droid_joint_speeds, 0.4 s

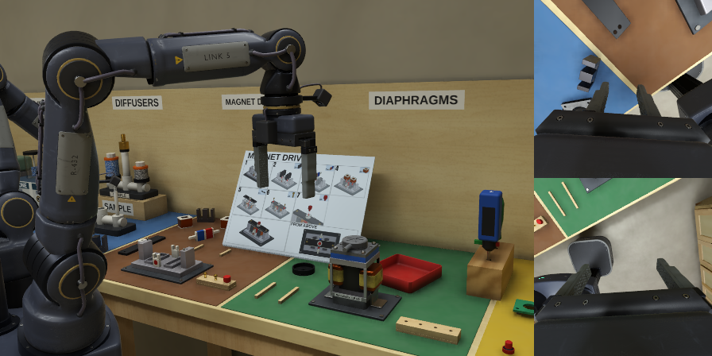R joints -4 3 -20 78 -18 93 -19, 375 -416 310, 0 0 -100, 0 -100 0, 110. L joints 8 0 -16 128 -25 46 -36, 287 347 77, 0 -1 -100, -47 -88 1, 46. Torso joints 509. Base. Camera -184 -1082 499, 60 77 -20, 78 -62 -4

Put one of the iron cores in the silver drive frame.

[0.00, 0.00, 0.00, 0.00, 0.00, 0.00, 0.00, 0.00, 0.12, 0.15, -0.07, -0.37, 0.15, 0.13, -0.84, 0.58, 0.000, 0.000, 0.000, 0.000]
